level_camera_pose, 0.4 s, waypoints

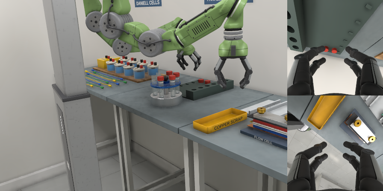R 279 300 1065, 0 100 0, 97 0 -24, 42, tips 19 -28 146, 18 29 146, -18 29 147, -18 -29 147. L 230 382 1766, 25 91 34, -80 0 60, 52, tips 18 34 147, 18 -34 147, -18 -34 147, -18 34 146. Base. Camera 508, -2 29 96, 100 8 0
R570575516500600500597500476042t500500500i500500500m500500500r500500500 L558595692525591534420500560052t500500500i500500500m500500500r500500500 B500500500

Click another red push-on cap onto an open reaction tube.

Rt500501500 L574610715509591541403500522052m500501500
